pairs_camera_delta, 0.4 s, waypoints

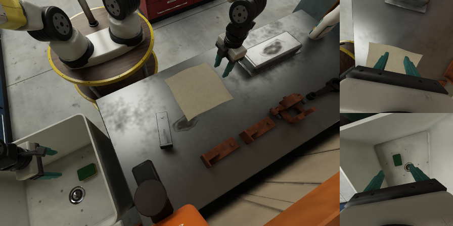R -454 201 611, 2 39 92, 45 82 -36, 84. L 224 -190 674, 3 40 92, 46 81 -37, 52. Camera 629, -3 -40 -92

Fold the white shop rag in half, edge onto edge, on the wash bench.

R: position x=+90 y=-85 z=-58 | L: position x=+0 y=+0 z=+0 rotation rx=+0.0 ry=-0.1 rz=+0.0
